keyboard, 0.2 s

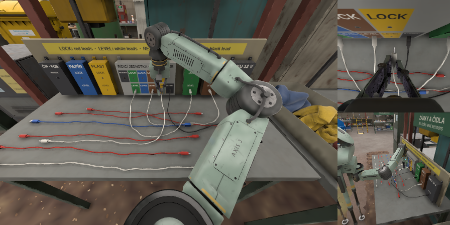R -38 305 513, 0 98 20, 100 0 -1, 12. Base. Head 0 42. Camera 408, 0 67 74, 100 0 0

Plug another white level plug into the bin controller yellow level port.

> a4 f23 w12 q1 x12
